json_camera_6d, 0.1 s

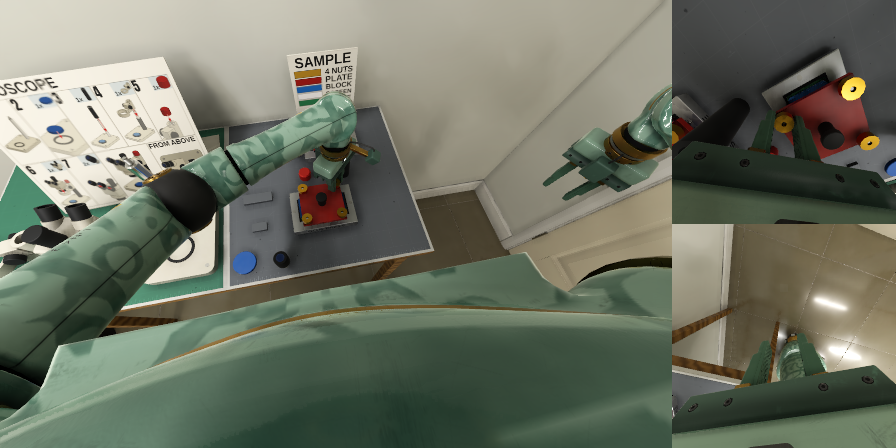R 497 -81 512, 0 39 92, 65 70 -30, 37. L -1 -110 610, 0 41 91, -53 77 -35, 25. Base. Camera 575, 0 -40 -92
{"right": {"position": [0.497, -0.081, 0.512], "rotation": [0.764, -0.595, 0.252, 0.646, 0.704, -0.296], "gripper": 0.037}, "left": {"position": [-0.001, -0.110, 0.610], "rotation": [0.847, 0.484, -0.220, -0.532, 0.773, -0.346], "gripper": 0.025}, "base": [0.000, 0.000, 0.000]}

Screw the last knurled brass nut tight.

{"right": {"position": [0.497, -0.081, 0.512], "rotation": [0.764, -0.595, 0.251, 0.646, 0.704, -0.296], "gripper": 0.037}, "left": {"position": [-0.001, -0.109, 0.610], "rotation": [0.498, 0.791, -0.355, -0.867, 0.458, -0.195], "gripper": 0.000}, "base": [0.000, 0.000, 0.000]}
